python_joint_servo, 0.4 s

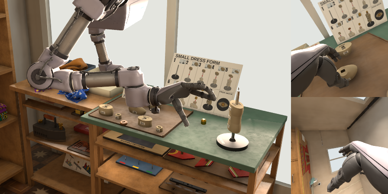R joints -40 14 138 97 17 -132, 381 -298 401, 80 -52 -32, 58 49 65, 96, tips 15 -12 123, 26 105 124, 5 106 125, -16 106 122, -40 102 103. L joints -62 20 73 -92 -29 -171, -53 444 74, 24 -6 -97, -25 -97 0, 68, tips 15 -5 125, 24 -88 125, 5 -89 125, -11 -40 66, -27 -37 59. Torso joints 711. Base. Camera 526 -1415 896, -26 89 -38, 96 28 2
right.servo_j([-0.699, 0.249, 2.411, 1.690, 0.302, -2.307])
right.gripper.move(0.096)
right.move_thumb(0.015, -0.012, 0.123)
right.move_index(0.026, 0.105, 0.124)
right.move_middle(0.005, 0.106, 0.125)
right.move_ring(-0.016, 0.106, 0.122)
right.move_little(-0.040, 0.102, 0.103)
left.servo_j([-1.082, 0.348, 1.272, -1.609, -0.500, -2.993])
left.gripper.move(0.068)
left.move_thumb(0.015, -0.005, 0.125)
left.move_index(0.024, -0.088, 0.125)
left.move_middle(0.005, -0.089, 0.125)
left.move_ring(-0.011, -0.040, 0.066)
left.move_little(-0.027, -0.037, 0.059)
torso.move(0.711)
base.move(0.000, 0.000, 0.000)

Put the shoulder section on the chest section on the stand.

left.servo_j([-0.979, 0.329, 1.113, -1.758, -0.482, -2.854])
left.move_index(0.024, -0.089, 0.125)
left.move_ring(-0.012, -0.041, 0.065)
left.move_little(-0.027, -0.038, 0.058)
